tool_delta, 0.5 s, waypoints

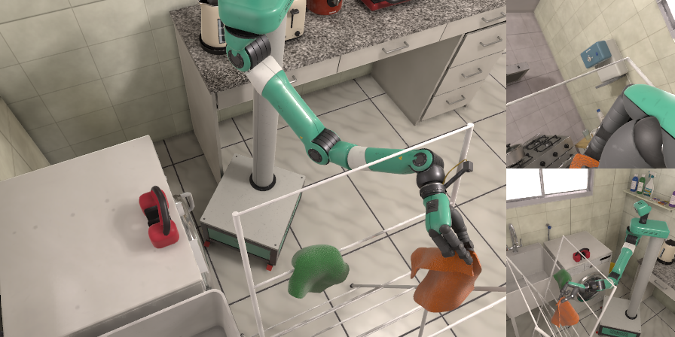R 531 942 371, 51 41 -76, -68 -35 -65, 0, tips 26 38 153, 26 60 154, 9 56 79. Camera 2288, 0 83 56, 100 0 0

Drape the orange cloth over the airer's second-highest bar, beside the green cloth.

R500500500500499501500t499534487i506469484m500500500
